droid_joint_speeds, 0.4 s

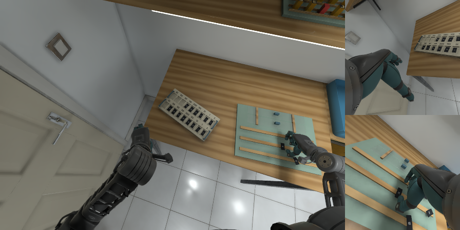R joints -51 17 50 115 51 -49 -7, 203 -606 43, 1 1 -100, 89 -45 1, 29, tips 16 17 107, 16 77 108, 6 44 74, -10 40 66. L joints 15 20 -51 136 -6 -107 52, 368 48 179, 0 0 -100, -100 0 0, 96, tips 15 12 123, 21 -106 124, 4 -106 125, -13 -107 122. Torso joints 555. Base. Head -15 66. Camera 217 -16 756, 39 -11 -92, -27 -96 0

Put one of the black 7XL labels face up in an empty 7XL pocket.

[0.00, 0.00, -0.02, -0.04, 0.01, 0.04, -0.03, 0.70, 0.000, 0.000, 0.000, 0.000, 0.000, 0.000, 0.000, 0.000, 0.000, 0.000, 0.000, 0.000, 0.00, 0.00, 0.00, 0.00, 0.00, 0.00, 0.00, 0.00, 0.000, 0.000, 0.000, 0.000, 0.000, 0.000, 0.000, 0.000, 0.000, 0.000, 0.000, 0.000, 0.000, 0.000, 0.000, 0.000, 0.00, 0.00]
